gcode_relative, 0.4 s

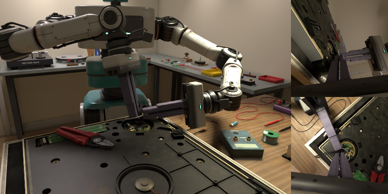R 489 1 162, 19 18 -96, 82 -57 6, 6. L 498 36 162, -4 -99 -12, -16 -11 98, 5. Base. Camera 1041 -98 401, -92 22 -32, 23 97 1

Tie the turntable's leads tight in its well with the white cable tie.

T1 G91 G1 X-0.1 Y-1.2 Z0.8 A0.0 B0.0 C0.0 S10.5
T2 G91 G1 X0.0 Y0.0 Z0.0 A0.0 B0.0 C0.0 S0.3
